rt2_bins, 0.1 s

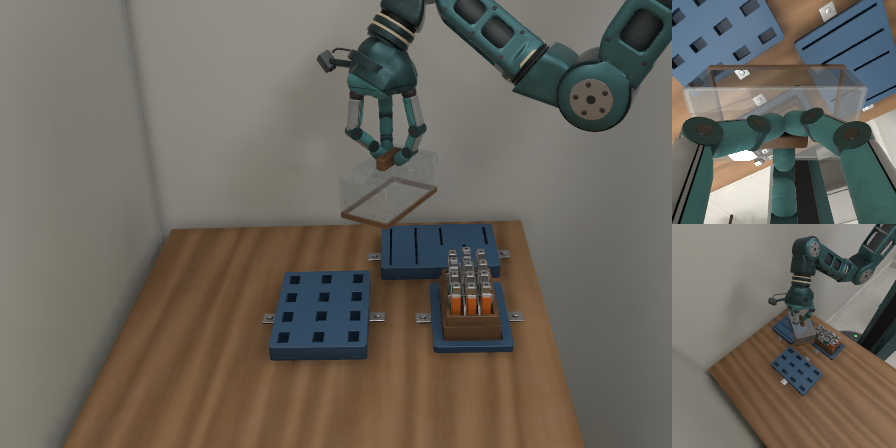R 458 215 221, 0 -2 -100, -27 -96 2, 7, tips 0 -8 148, 7 4 152, -17 10 152. Base. Camera -398 1017 686, 69 -57 -44, -66 -75 -6

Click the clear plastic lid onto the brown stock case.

0 111 125 121 128 128 147 215 128 128 129 128 128 128 129 128 128 128 128 128
